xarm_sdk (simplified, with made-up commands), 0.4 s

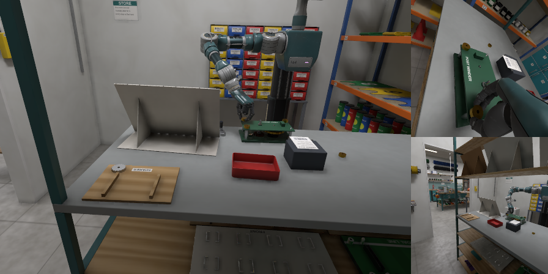R 412 -349 84, 0 -1 -100, 62 79 -1, 19, tips 15 30 124, 23 64 125, 6 64 124, -10 40 62, -21 39 56. Base. Camera 1528 -600 455, -92 5 -39, 5 100 2
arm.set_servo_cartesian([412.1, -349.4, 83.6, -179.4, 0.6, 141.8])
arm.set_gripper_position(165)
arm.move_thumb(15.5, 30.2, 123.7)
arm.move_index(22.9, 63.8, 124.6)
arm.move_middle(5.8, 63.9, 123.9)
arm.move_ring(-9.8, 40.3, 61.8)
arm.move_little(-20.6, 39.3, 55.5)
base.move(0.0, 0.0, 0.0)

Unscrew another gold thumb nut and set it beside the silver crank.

arm.set_servo_cartesian([414.1, -348.0, 83.8, -179.5, 0.0, 189.7])
arm.set_gripper_position(39)
arm.move_thumb(15.5, 48.0, 118.7)
arm.move_index(22.4, 54.9, 122.8)
arm.move_middle(6.3, 56.9, 122.1)
arm.move_ring(-9.7, 41.3, 57.4)
arm.move_little(-20.6, 39.7, 52.6)
